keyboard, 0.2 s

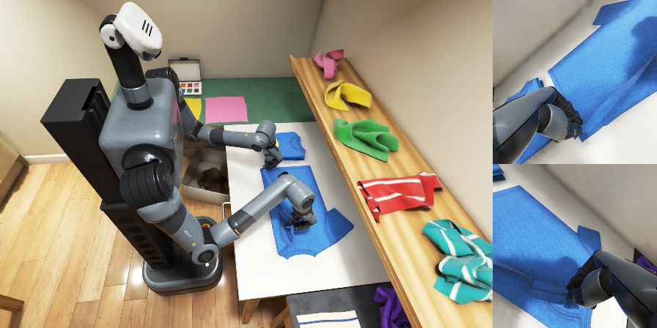R 230 846 418, -35 94 -5, 93 35 12, 0, tips 15 38 124, 24 49 125, 6 51 125, -13 48 121. L 145 878 715, -35 93 -4, -93 -35 -12, 0, tips 15 -41 124, 24 -53 125, 6 -52 125, -13 -48 121. Base. Camera 1721, 4 77 64, 100 -5 0

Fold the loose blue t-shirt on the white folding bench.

R> d13 f10 w2 j2 L> d4 f4 w1 j1
